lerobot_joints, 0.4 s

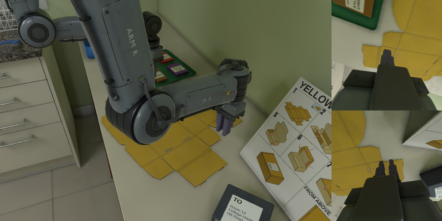R joints 1 5 -6 82 -32 -81 37, 411 -202 886, 0 0 -100, 2 -100 0, 16. L joints -3 0 -11 90 3 -86 8, 404 177 911, 0 -1 -100, 1 -100 1, 0. Torso joints 671. Base. Camera -103 -579 1461, 47 62 -63, 79 -61 -1
{"right_j1.pos": 0.8, "right_j2.pos": 4.8, "right_j3.pos": -5.9, "right_j4.pos": 82.0, "right_j5.pos": -32.2, "right_j6.pos": -81.1, "right_j7.pos": 36.8, "right_grip.pos": 17, "left_j1.pos": -3.3, "left_j2.pos": 0.1, "left_j3.pos": -10.7, "left_j4.pos": 89.7, "left_j5.pos": 3.3, "left_j6.pos": -86.4, "left_j7.pos": 8.2, "left_grip.pos": 0, "t1.pos": 670.5, "forward.pos": 0.0, "left.pos": 0.0, "turn_left.pos": 0.0}

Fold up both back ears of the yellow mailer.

{"right_j1.pos": 2.1, "right_j2.pos": 5.9, "right_j3.pos": -7.2, "right_j4.pos": 78.5, "right_j5.pos": -31.0, "right_j6.pos": -78.3, "right_j7.pos": 36.5, "right_grip.pos": 0, "left_j1.pos": -2.6, "left_j2.pos": 0.2, "left_j3.pos": -4.1, "left_j4.pos": 82.9, "left_j5.pos": 0.8, "left_j6.pos": -80.3, "left_j7.pos": 4.6, "left_grip.pos": 1, "t1.pos": 670.5, "forward.pos": 0.1, "left.pos": 0.0, "turn_left.pos": 0.0}
